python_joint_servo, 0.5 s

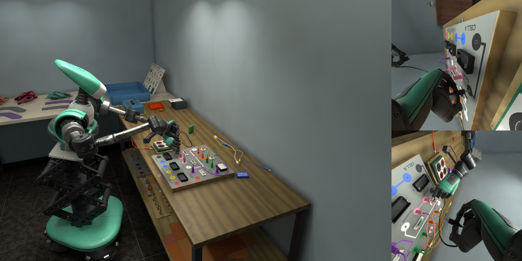R joints 115 68 -89 87 130 -52 -107, 654 -286 1006, 76 11 -64, -13 99 0, 1, tips 20 34 106, 20 56 108, 7 45 63, -10 43 56, -22 42 51. L joints 80 7 -69 78 34 -48 -30, 665 -147 857, 76 6 -65, -8 100 -1, 0, tips 16 -35 106, 19 -55 106, 7 -45 63, -10 -43 56, -22 -42 51. Torso joints 150. Base. Camera 582 -1669 1667, 11 91 -41, 99 -12 0
right.servo_j([2.001, 1.195, -1.556, 1.512, 2.275, -0.912, -1.868])
right.gripper.move(0.001)
right.move_thumb(0.020, 0.034, 0.106)
right.move_index(0.020, 0.056, 0.108)
right.move_middle(0.007, 0.045, 0.063)
right.move_ring(-0.010, 0.043, 0.056)
right.move_little(-0.022, 0.042, 0.051)
left.servo_j([1.397, 0.115, -1.199, 1.362, 0.596, -0.838, -0.531])
left.gripper.move(0.000)
left.move_thumb(0.016, -0.035, 0.106)
left.move_index(0.019, -0.055, 0.106)
left.move_middle(0.007, -0.045, 0.063)
left.move_ring(-0.010, -0.043, 0.056)
left.move_little(-0.022, -0.042, 0.051)
torso.move(0.150)
base.move(0.000, 0.000, 0.000)

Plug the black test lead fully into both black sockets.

right.servo_j([2.002, 1.195, -1.556, 1.512, 2.274, -0.912, -1.867])
right.gripper.move(0.000)
right.move_thumb(0.021, 0.042, 0.102)
right.move_index(0.021, 0.047, 0.102)
right.move_little(-0.021, 0.042, 0.051)
left.servo_j([1.373, 0.141, -1.201, 1.409, 0.571, -0.846, -0.511])
left.move_thumb(0.020, -0.054, 0.095)
left.move_index(0.023, -0.038, 0.097)
left.move_ring(-0.010, -0.044, 0.055)
